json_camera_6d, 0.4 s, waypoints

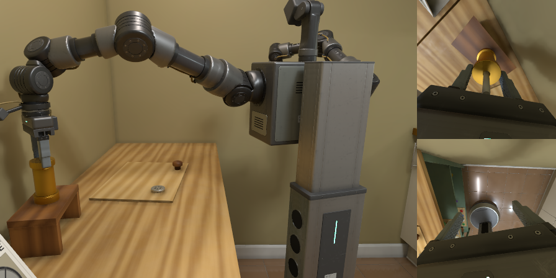R 362 -194 1675, 0 97 23, 96 -6 27, 110. L -443 55 802, -1 97 23, -68 -17 71, 60. Base. Camera 1283, 0 -97 -23
{"right": {"position": [0.362, -0.194, 1.675], "rotation": [-0.282, -0.225, 0.933, 0.960, -0.063, 0.275], "gripper": 0.110}, "left": {"position": [-0.443, 0.055, 0.802], "rotation": [-0.730, 0.156, -0.666, -0.684, -0.173, 0.709], "gripper": 0.060}, "base": [0.000, 0.000, 0.000]}

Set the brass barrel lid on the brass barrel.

{"right": {"position": [0.362, -0.194, 1.675], "rotation": [-0.282, -0.225, 0.933, 0.959, -0.063, 0.275], "gripper": 0.110}, "left": {"position": [-0.443, 0.056, 0.803], "rotation": [-0.939, 0.076, -0.336, -0.345, -0.221, 0.912], "gripper": 0.050}, "base": [0.000, 0.000, 0.000]}
